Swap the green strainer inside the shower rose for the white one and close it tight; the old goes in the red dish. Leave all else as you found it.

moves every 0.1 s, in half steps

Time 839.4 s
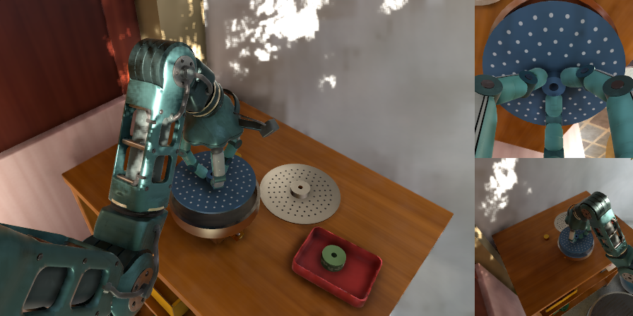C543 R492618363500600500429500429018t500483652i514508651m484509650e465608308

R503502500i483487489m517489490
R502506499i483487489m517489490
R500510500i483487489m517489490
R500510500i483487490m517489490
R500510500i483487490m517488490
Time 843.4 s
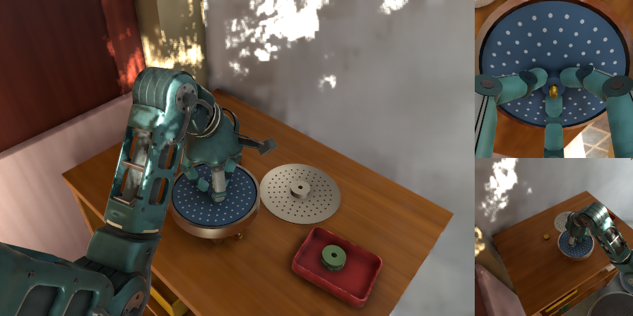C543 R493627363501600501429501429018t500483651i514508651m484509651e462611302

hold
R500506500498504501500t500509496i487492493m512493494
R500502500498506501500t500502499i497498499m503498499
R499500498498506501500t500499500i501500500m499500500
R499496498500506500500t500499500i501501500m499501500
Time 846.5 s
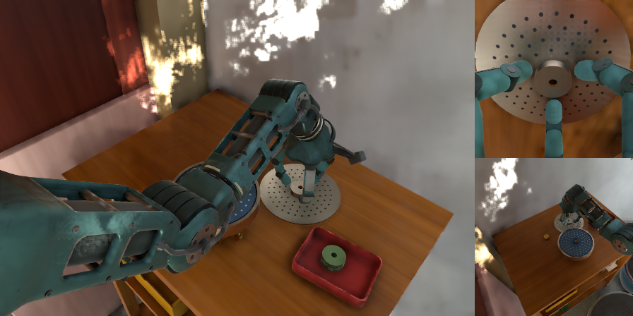C543 R536645381500600500414500449044t500468651i526515651m475514651e484595318

R500512500t500497502i504502502m495503502
Rt500494502i507504503m491505503
hold
R500502500i503502501m495503501
Rt500503500i499499501m501500501
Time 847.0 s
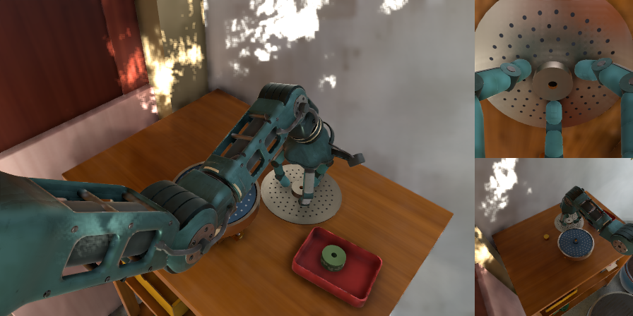C543 R536646381500600500414500449051t500465653i528516652m471517652e484595318

Rt500509500i496498500m507496500
Rt500511500m509495500
Rt500505500i495497500m505497500
Rt500499500i496497500m504498500
Ri499499500m499500500
Rt500510496i491495496m510494496
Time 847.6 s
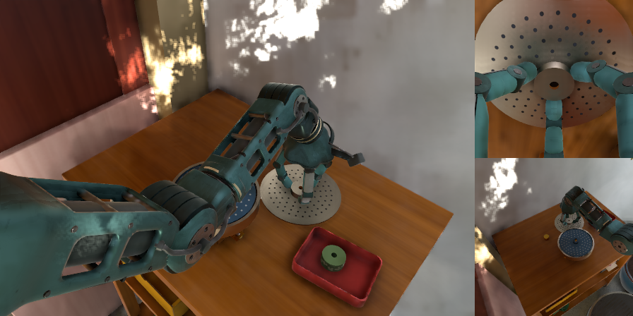C543 R536646381501600500414500449039t500471653i524514653m477513653e484595318

Rt500519493i481489490m520488490
R500500500t500525489i473485485m527484484
R500484500t500523490
R500464500
R500438500
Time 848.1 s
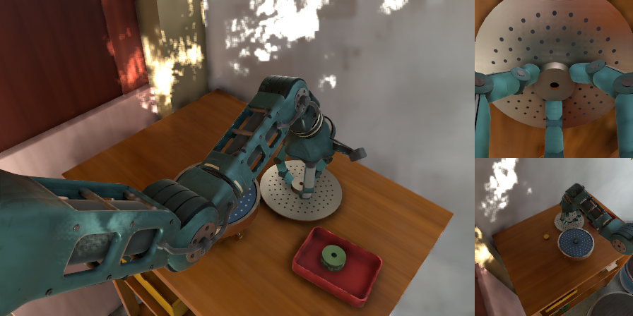C543 R536641381500600500414500449034t500475652i523513652m478513652e484595318

R497418500t500519491i477487488m524487487
R489406496t500521490i475486486m526485485
R476404491500498500500
R454420482500492500500
R430442473498486501500m526486485
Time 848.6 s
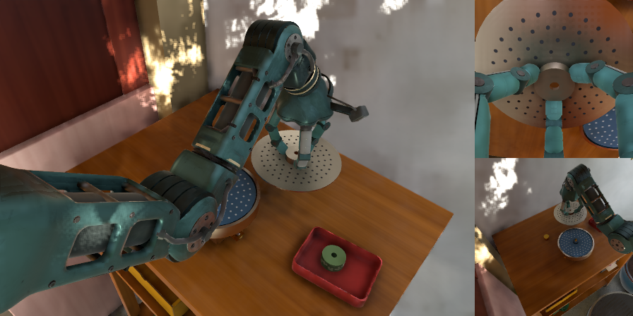C543 R528618378501600500416501446034t500475652i523513652m478512652e483593321

R412468463498484501500
R403488458498484501500
R400500457498484501500
R402502459498482501500
R411506465498484501500
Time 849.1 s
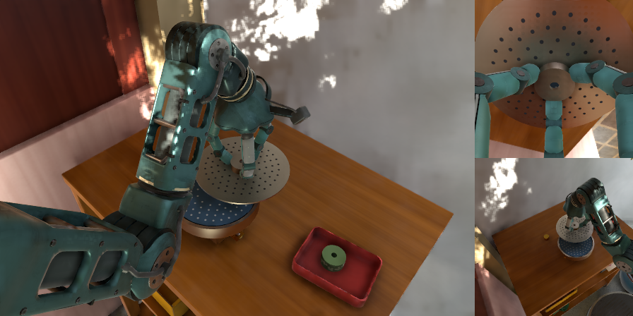C543 R502615367501600501426501433034t500475652i523513652m478512652e471603313

R426510471498486501500
R449516479i474486486m527486485
R470520487500496503500i474487486m527486485
R488514494t500522490i474487486m527486485
R496504498498500501500i474487486m527486485
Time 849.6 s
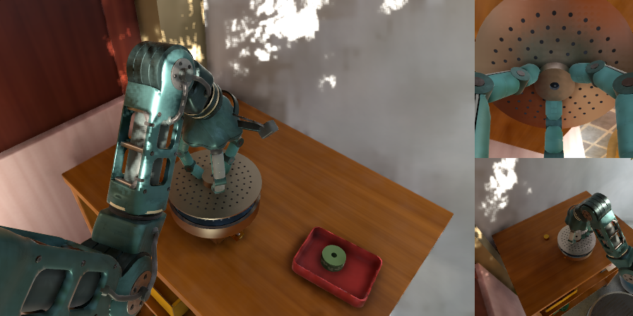C543 R492619363500600500429500429034t500475652i523513652m478512652e464608307

Ri474487486m527486485
Ri474487486m527487485
Ri474487486m527487485
R501502502i474487486m527487485
R501504502i474487486m527487485
R501506502i474487486m527487485
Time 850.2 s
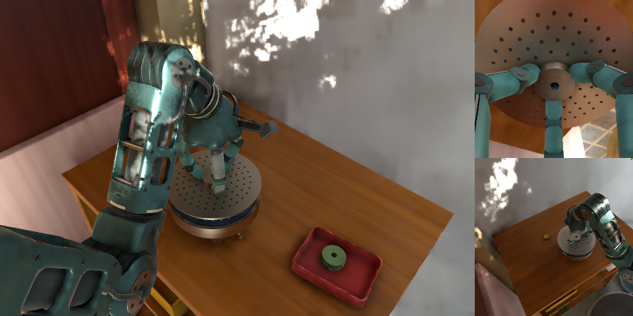C543 R492619364500600500429500429034t500475652i523513652m478512652e464608307

R500508500i474487486m527487485
R500508500i474487486m527487485
R500508500i474487486m527487485
R500508500i474487486m527487485
R500508500i474487486m527487485
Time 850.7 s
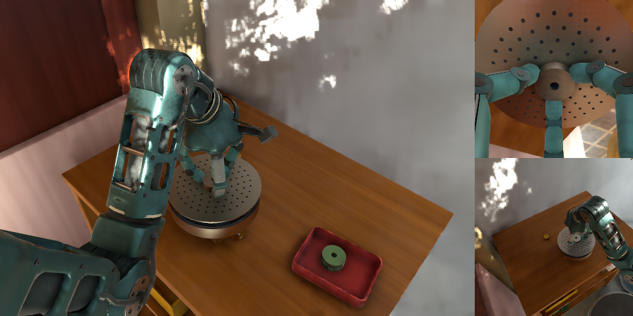C543 R492622364500600500429500429034t500475652i523513652m478512652e464609306

R500508500i474487486m527487485
R499510498i474488486m527487485
R499510498i474488486m527487485
R500508500i474488486m527488485
R500508500i474488486m527488485
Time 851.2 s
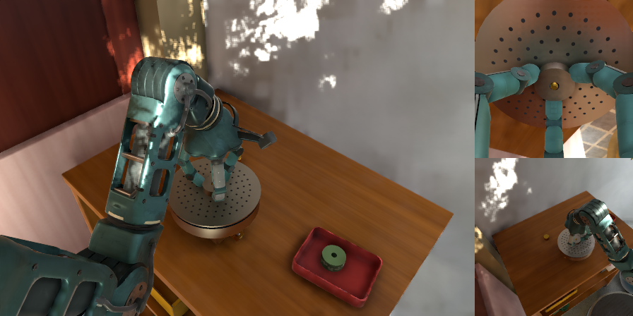C543 R492625364500600500429500429034t500475652i523513652m478512652e463610304

R500508500i474488486m527488485
R500508500i474488486m527488485
R500508500i474488486m528488485
Ri474488486m528488485
Ri474488486m528488485
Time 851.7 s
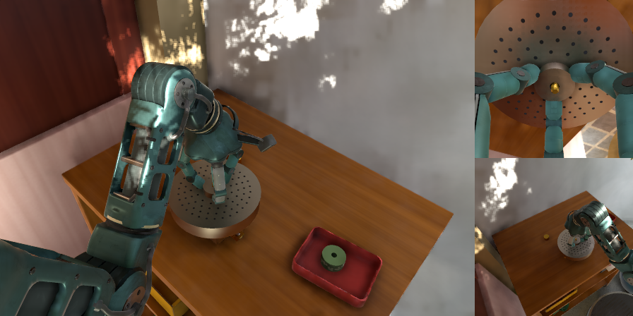C543 R492626364501600500429501429034t500475652i523513652m478512652e463610303

Ri473488486m528488485
Ri473488486m528488485
Rt500517493i479491491m522491490
R500504497498504501500t500506498i493497497m508497497
R500500497498506501500t500499500i501500500m499500500
R500498500500506500500t500499500
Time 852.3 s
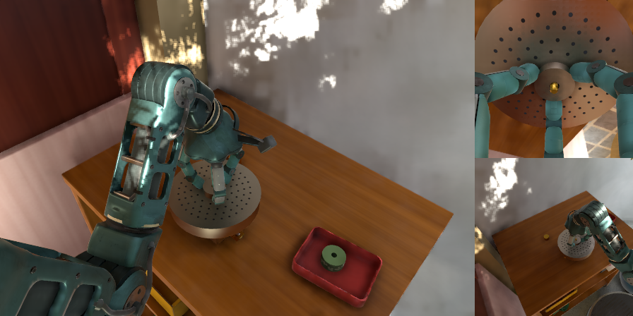C543 R492626364500600500427500431038t500474652i524514652m477513652e463610303

R500494500500506500500t500498500i501501500m499501500
R501480502t500498500i501501500m499501500
R500466507t500495500i504502500m496502500
R505460526t500495500i504503500m495503500
R510464550500498500500i503502500m496502500
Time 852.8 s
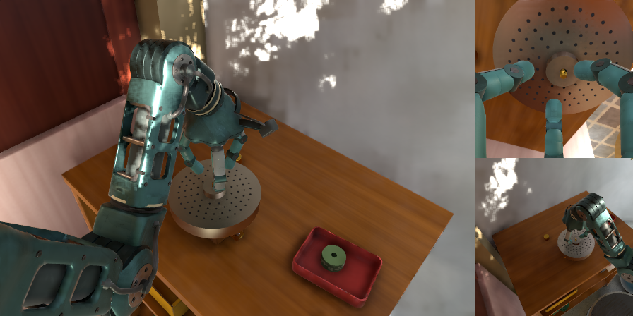C543 R493618368500600500426500433048t500468653i528516652m473516652e464607309

R515476574500496500500
R520490590500494500500
R522498599500492500500
R522506599500492500500
R521522592502492499500
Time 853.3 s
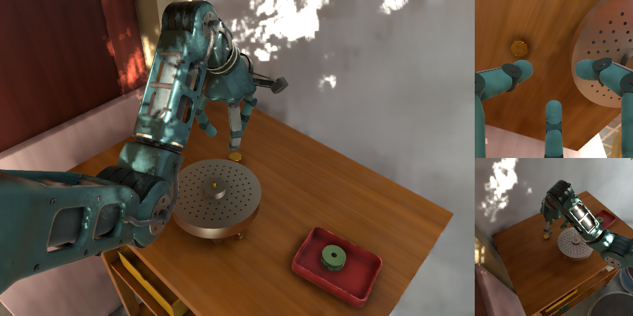C543 R499617393500600499430499428050t500467653i529517652m472516652e469595326

R519538581503494500500
R512558559503496500500
R508570537
R503564518
R501548504
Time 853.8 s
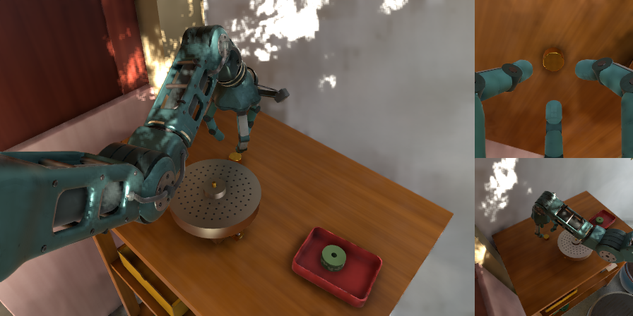C543 R501633404500600499432499426050t500467653i529517652m472516652e470590331

R500526500
hold
hold
hold
R500518497t500501500i499500500m501499500
R502536496t500507498i492496498m508495498
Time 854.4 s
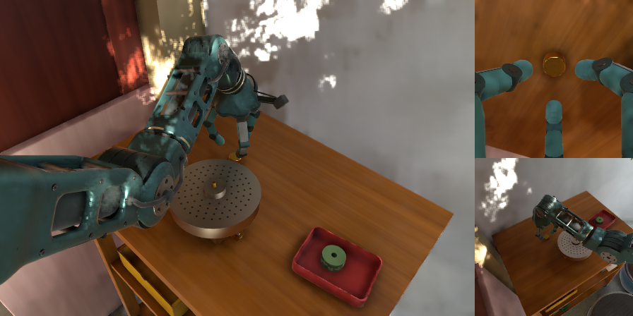C543 R501636404500600500432500426049t500467653i529517652m472516652e470591329

R503542498t500502500i499499500m501499500
R502540499t500505498i494496498m506496498
R502534499t500498501i502501501m498501501
R500522500m498501501
R500510500
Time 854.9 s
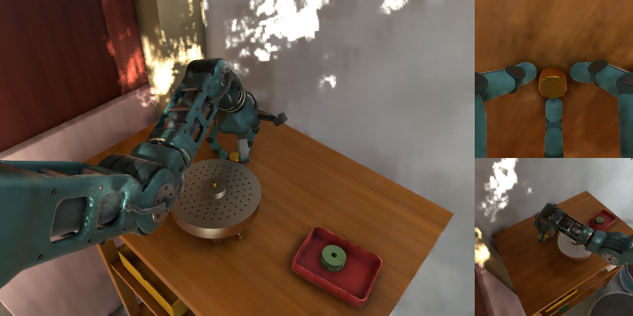C543 R502646404500600500432500426042t500470652i525515652m475514652e470592328

hold
hold
hold
Rt500506500i496498500m505497500
Rt500511500i491495500m510494500
Rt500512500i490494500m510494500
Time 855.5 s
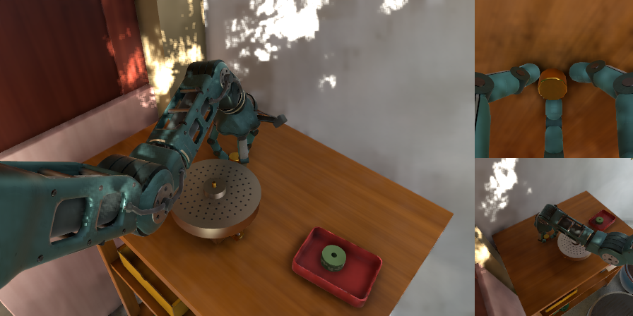C543 R502646404500600500432500426032t500477653i522512652m479512653e470593328

Rt500502499i497498499m503498499
Rt500504497i494497497m507496496
Rt500509495i491495494m512493493
Ri490494495
Rt500510496
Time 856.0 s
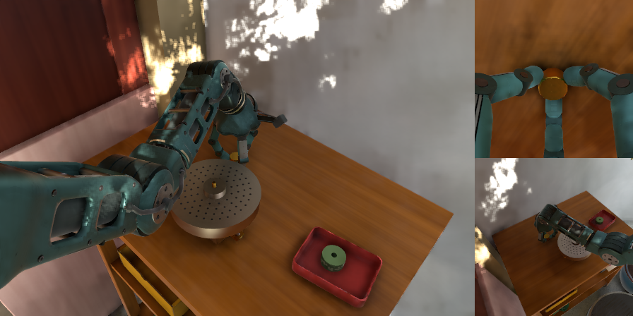C543 R502646404500600500432500426025t500479651i517510650m482511651e470593328

Rm511493495
hold
hold
R500496500i491494496
R500488500e500488500
R500478500e500476500
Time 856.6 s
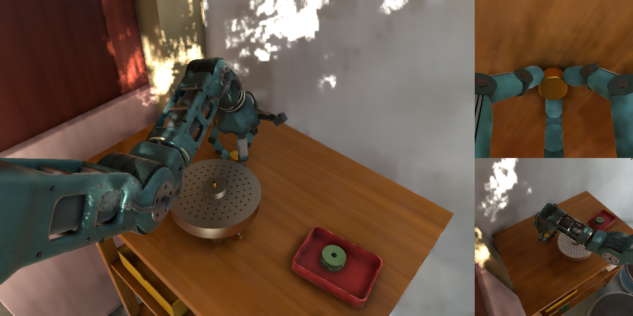C543 R502644404500600500432500426025t500479651i517510651m482511652e470592328

R500466500e500466500
R500456500i490494495m512493494e500462500
R500450500t500511496i488492494m514491493e500460500
R499452498t500513495i486491493m516490492e500460500
R499458498t500514494i485491492m517490491e500460500
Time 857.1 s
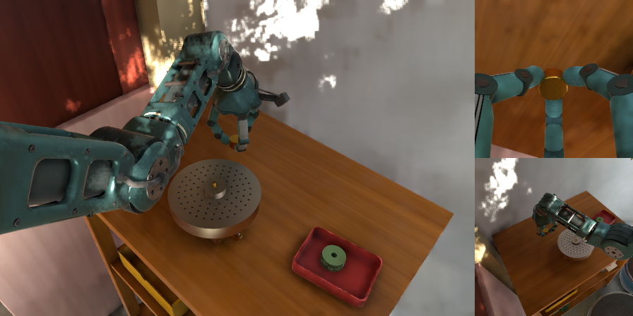C543 R502632404500600500432500426024t500479652i517510651m482510651e470582328

R500460500i486491492m516490491e500460500
R500460500i486491492e500460500
R500460500e500460500
R500460500e500460500
R500462500e500460500
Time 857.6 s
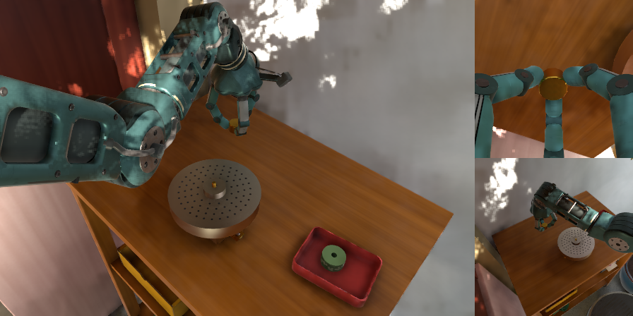C543 R502621404500600500432500426024t500479652i517510651m482510651e470570328

R500460500e500460500
R502460499e500460500
R502460499e500460500
R500460500e500460500
R500458500e500460500
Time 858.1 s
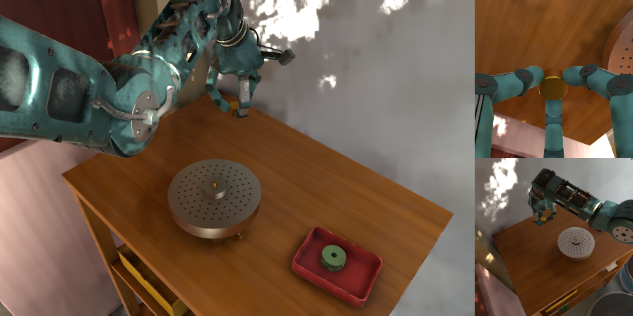C543 R502610404500600500432500426024t500479652i517510651m482510651e470559328

R500462500e500462500
R500462500i486490492m516490492e500462500
R499464498i486490492m516490492e499462498
R499468498i486490492m516490492e499460498
R500480500i486490492m516490492e499470498
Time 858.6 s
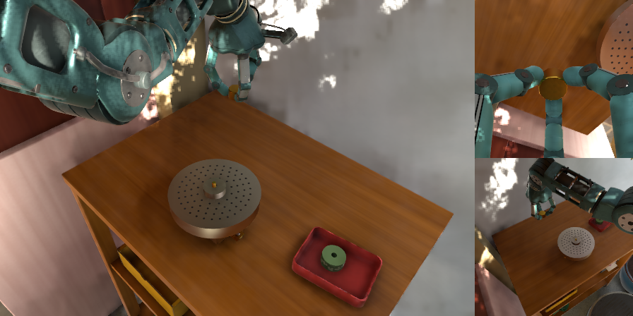C543 R502601404500600500432500426024t500479652i517510651m482510652e469549328

Ri486490492m516490492
Ri486490492m516490492
Ri486490492m516490491
Ri486490492m516489491
Ri486490492m516489491
R499498496i486490492m515489491
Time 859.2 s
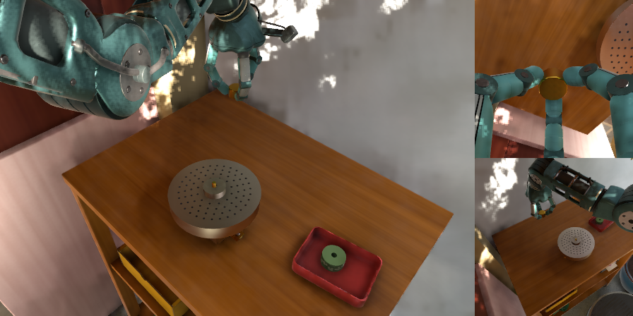C543 R502601404500600500432500426024t500479652i517510651m482510652e470547328

R497504482500498500500i486490492m515489491
R492512466500496500500i486490492m515489491
R489518448500494500500i486490492m515489492
R485522434500492500500i486490492m515489492
R481528419500492500500i486490492m515489492
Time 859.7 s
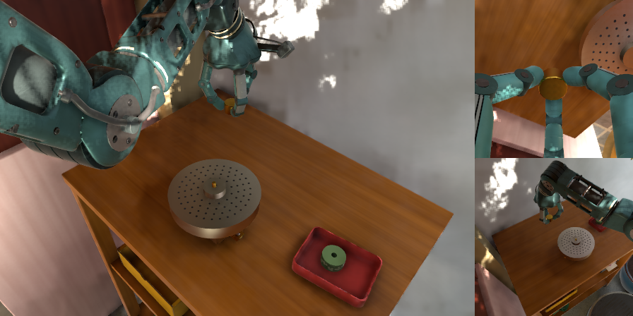C543 R499605393500600500436500423024t500479652i517510651m482510652e467556318

R480532410500490500500i486490492m515489492
R480534407500488500500i486490492m515489491
R480534410498488501500i487490492m515489491
R481532422498490501500i487489492m515489491
R486530438500492500500i487489492m515489492
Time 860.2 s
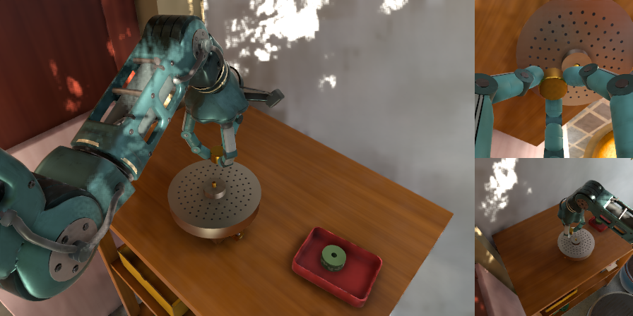C543 R494614369500600501444500417024t500479652i517510651m482510652e460568294

R491528462i487489492m515489492
R494524479i487489492m515489492
R498514491497500500500i487489492m515489491
Ri487489492m515489491
Ri487489492m515489491
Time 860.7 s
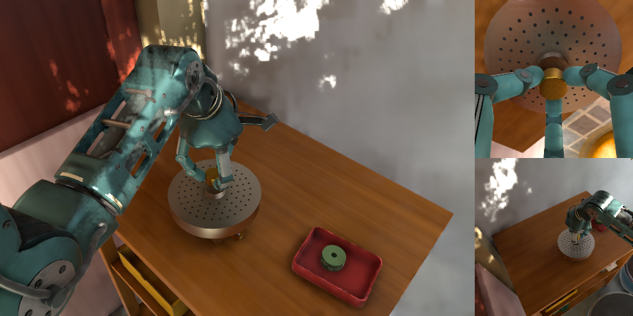C543 R492619363500600500445500416024t500479652i517510651m482510652e458570288

Ri487489492m515489492
Ri487489492m515489492
R500502500501500502500i487489492m515489492
R500504500i487489492m515489492
R499506498i487489492m515489491
R497508500i487489492m515489491
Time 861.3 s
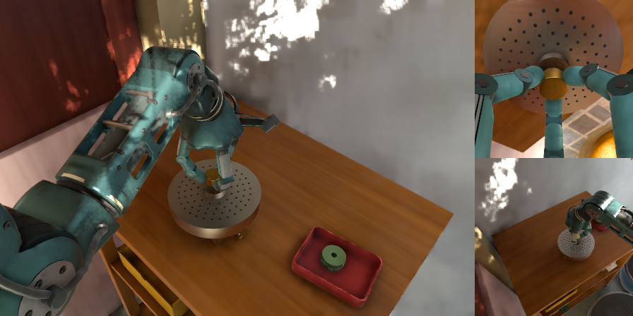C543 R492620363500600500445500416024t500479652i517510651m482510652e458570288

R498510501i487489492m515489491
R500508500i487489492m515489492
R500510500i487489492m514489492
R500510500i487489492m514489492
Ri487489492m514489491
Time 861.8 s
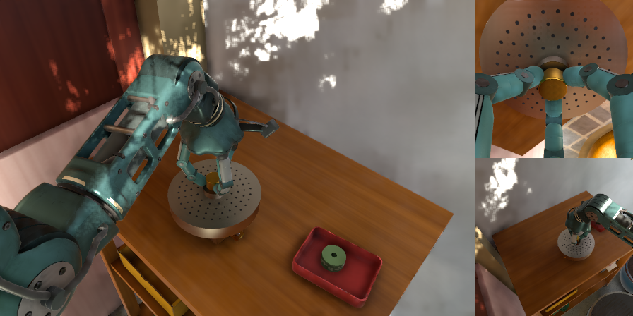C543 R492622363500600500445500416024t500479652i517510650m482510652e458570288

Ri487489492m515488491
Ri487489492m514488491
Ri488489493m514489492
R500502500500504500500i488489493m514488492
R500502500500516500500i488488493m514488492
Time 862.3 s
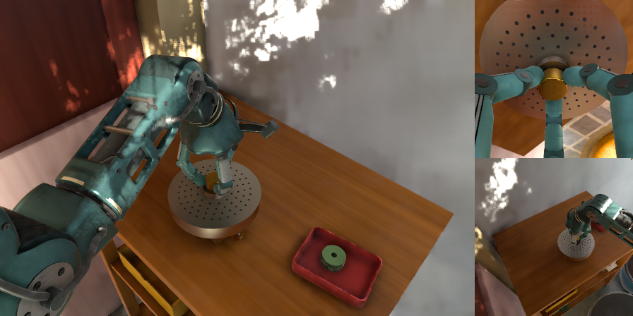C543 R492622363500600501443500418024t500479652i517510650m482510652e458570288

R500502500500536500500i488488493m514488492
R500502500498570501500i488488492m514488491
R500502500498596501500i488488492m514488491
R500502500500608500500i488488492m514488491
R501502502500608500500i488488493m514488492
